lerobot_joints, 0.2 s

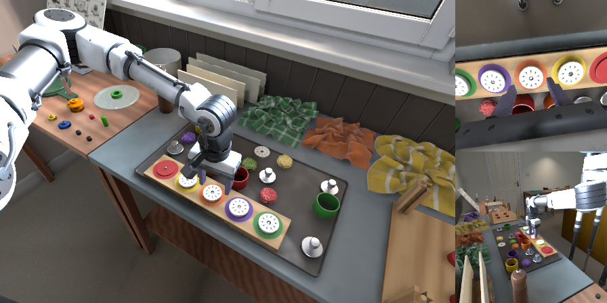R joints -38 94 103 129 -85 -78 -96, 571 -156 55, 0 0 -100, -8 100 0, 62. Torso joints 643. Base. Camera 247 -352 568, 62 32 -72, 49 -87 4
{"j1.pos": -38.1, "j2.pos": 93.7, "j3.pos": 102.9, "j4.pos": 129.2, "j5.pos": -84.8, "j6.pos": -77.9, "j7.pos": -96.0, "grip.pos": 56, "t1.pos": 642.8, "forward.pos": 0.0, "left.pos": 0.0, "turn_left.pos": 0.0}

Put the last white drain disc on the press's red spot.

{"j1.pos": -36.3, "j2.pos": 95.3, "j3.pos": 100.3, "j4.pos": 122.8, "j5.pos": -89.0, "j6.pos": -78.7, "j7.pos": -90.9, "grip.pos": 56, "t1.pos": 638.0, "forward.pos": -0.1, "left.pos": 0.2, "turn_left.pos": 0.0}
